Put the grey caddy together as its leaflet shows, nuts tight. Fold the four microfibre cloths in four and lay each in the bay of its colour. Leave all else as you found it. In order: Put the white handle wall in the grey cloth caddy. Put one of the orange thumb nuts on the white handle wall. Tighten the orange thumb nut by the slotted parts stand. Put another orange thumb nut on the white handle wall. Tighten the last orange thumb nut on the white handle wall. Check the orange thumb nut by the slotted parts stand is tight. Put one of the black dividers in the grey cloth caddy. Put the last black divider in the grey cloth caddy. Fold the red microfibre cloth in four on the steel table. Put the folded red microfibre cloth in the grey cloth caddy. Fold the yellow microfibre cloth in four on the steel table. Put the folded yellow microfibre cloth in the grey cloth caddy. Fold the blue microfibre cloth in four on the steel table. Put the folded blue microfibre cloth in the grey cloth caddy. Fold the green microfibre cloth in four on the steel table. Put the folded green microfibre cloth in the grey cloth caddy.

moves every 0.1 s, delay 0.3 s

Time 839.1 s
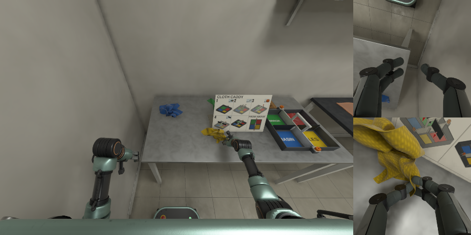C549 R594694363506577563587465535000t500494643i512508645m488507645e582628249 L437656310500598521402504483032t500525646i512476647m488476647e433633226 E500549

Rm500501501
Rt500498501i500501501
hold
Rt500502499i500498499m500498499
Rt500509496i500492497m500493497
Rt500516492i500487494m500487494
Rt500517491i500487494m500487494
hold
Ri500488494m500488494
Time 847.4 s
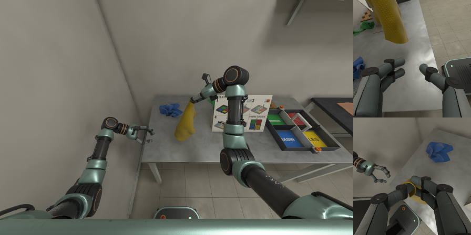C549 R521602367441575531570528565000t500496643i512505645m488505645e555610289 L461657346582557509496521402026t500522646i512479646m488479646e419625261 E500549

L511503510491491488500
L509503508493492490500
L507502505494494493500
L505500503497497496500
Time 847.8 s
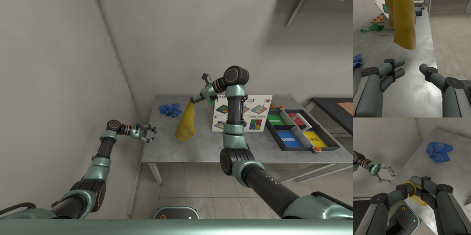C549 R521602367441575531570528565000t500496643i512505645m488505645e555610289 L466658351589543513511507401026t500522646i512479646m488479646e422624264 E500549

hold
L500499499500499500500
hold
hold
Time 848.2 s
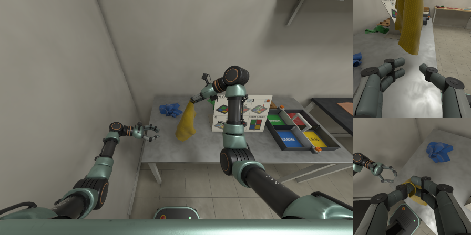C549 R521602367441575531570528565000t500496643i512505645m488505645e555610289 L468659353592537516517500401026t500522646i512479646m488479646e423624265 E500549

hold
hold
L501499498
hold
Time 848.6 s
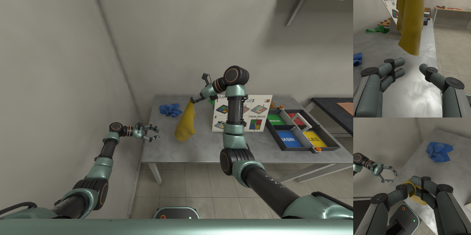C549 R521602367441575531570528565000t500496643i512505645m488505645e555610289 L468659353591537516518500402026t500522646i512479646m488479646e423624265 E500549

L501498498
hold
hold
hold
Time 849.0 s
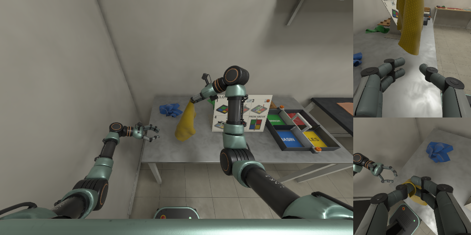C549 R521602367441575531570528565000t500496643i512505645m488505645e555610289 L468659353591538516518500402026t500522646i512479646m488479646e423624264 E500549

hold
hold
hold
hold
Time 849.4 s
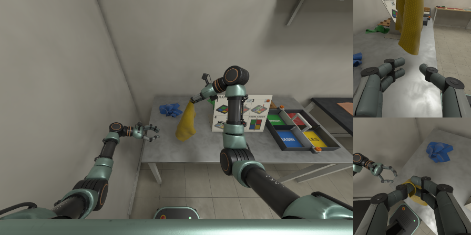C549 R521602367441575531570528565000t500496643i512505645m488505645e555610289 L468659352591538516517500402026t500522646i512479646m488479646e423624264 E500549

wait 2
R500499499502497499500
R500499499504493498500
R501499498507490497500
R501499498508489496500
R501499498509488496500
R500499498509488496500
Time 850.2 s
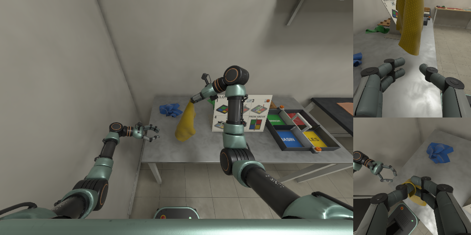C549 R521602368441575530568525569000t500496643i512505645m488505645e556610289 L468659353591537516517500402026t500522646i512479646m488479646e423624264 E500549

R501499498509488495500
R500499498509487495500
R500499499509487495500
R500499499508488496500
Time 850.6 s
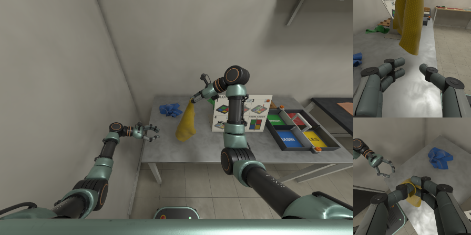C549 R521602367440575529555511583000t500496643i512505645m488505645e556610289 L468659353591538516517500402026t500522646i512479646m488479646e423624264 E500549

R501499498509488496500
R501499498509488496500
R501499498509488495500
R500499498509487495500
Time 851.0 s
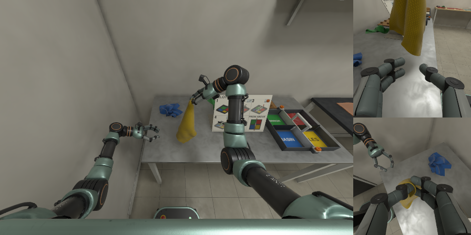C549 R521602367440575528539497592000t500496643i512505645m488504645e556609290 L468659353591537516517500402026t500522646i512479646m488479646e423624264 E500549

R500499498509487496500
R500499498509487496500
R501499498509488495500
R501499498509488495500
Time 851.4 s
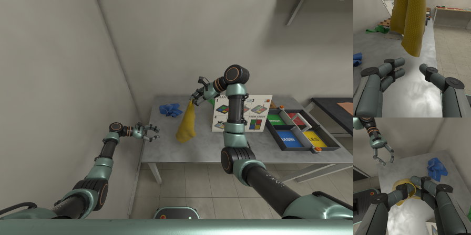C549 R521602367440576527521483596000t500496643i512505645m488504645e556609290 L468659353591538516517500402026t500522646i512479646m488479646e423624264 E500549

R500498498509488496500
R500499499509488496500
R501499499509488495500
R501499498508488495500
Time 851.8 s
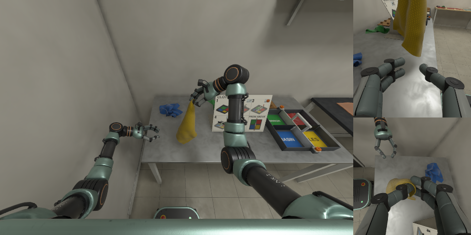C549 R521602367441576526505471596000t500496643i512505645m488504645e556609290 L468659352591538516517500402026t500522646i512479646m488479646e423624264 E500549

R500499498507489496500
R500499499505492498500
R500499499503496499500
hold
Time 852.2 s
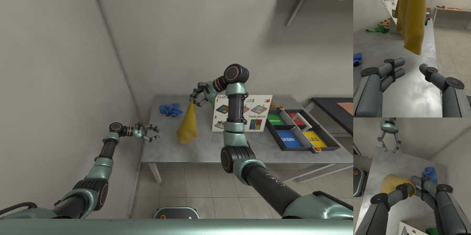C549 R521602366441577525485459590000t500496643i512505645m488504644e556608290 L468659352591538516517500402026t500522646i512479646m488479646e423624264 E500549

hold
hold
hold
hold
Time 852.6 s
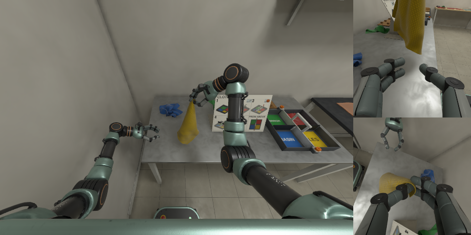C549 R521602366441577525479456587000t500496643i512505645m488504644e556608290 L468659352591538516517500402026t500522646i512479646m488479646e423624264 E500549

hold
hold
hold
hold
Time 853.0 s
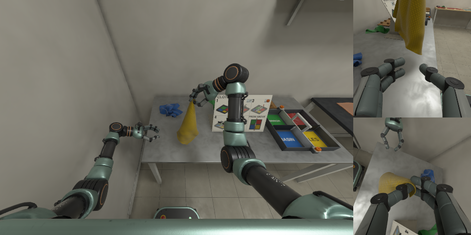C549 R521602366441577525480456587000t500496643i512505645m488504644e556608290 L468659352591538516517500402026t500522646i512479646m488479646e423624264 E500549

hold
hold
hold
hold
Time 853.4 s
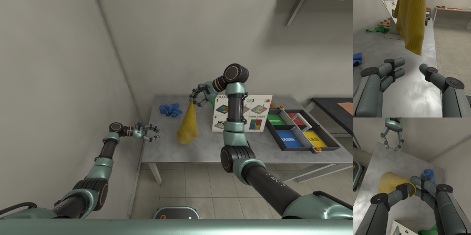C549 R521602366441577525480456587000t500496643i512505645m488504644e556608290 L468659352591537516517500402026t500522646i512479646m488479646e423624264 E500549

hold
hold
hold
hold
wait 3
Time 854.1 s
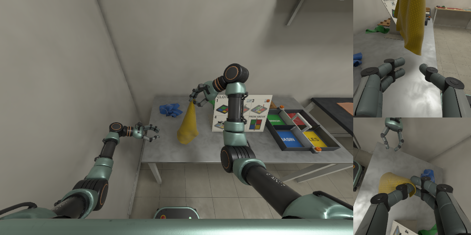C549 R521602366441577525480456587000t500496643i512505645m488504644e556608290 L468659352591538516517500402026t500522646i512479646m488479646e423624264 E500549

hold
hold
hold
hold
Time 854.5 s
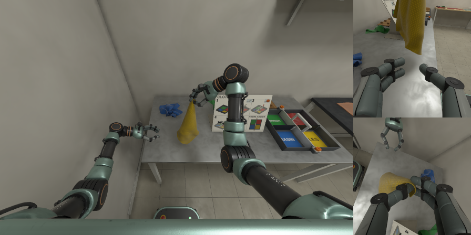C549 R521602366441577525480456587000t500496643i512505645m488504644e556608290 L468659352591538516517500402026t500522646i512479646m488479646e423624264 E500549

hold
hold
hold
R500499491501499501500 L503498498500503500500
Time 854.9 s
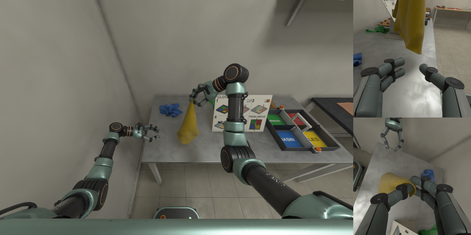C549 R521602366441577525480456587000t500496643i512505645m488504644e556608290 L468659352591537516517500402026t500522646i512479646m488479646e423624264 E500549

R498499483501499502500 L507497498500505500500
R497499475501499503500 L511496499500508501500
R496499472502498504500 L512497498500509501500
R497500470502498505500 L513496498500509501500
R496500471501498505500 L513496498500509501500
